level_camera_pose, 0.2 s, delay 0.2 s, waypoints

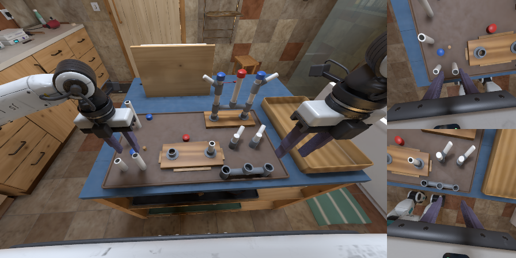R 278 321 185, 0 100 0, 100 0 6, 59. L -230 392 239, 1 100 0, 100 -1 6, 49. Base. Head -2 50. Camera 544, 0 77 64, 100 0 0
R570580296500600500600500506059 L443598310501600500600499506049 B500500500 E500500

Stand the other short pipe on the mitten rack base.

L426606307499600499600501506049
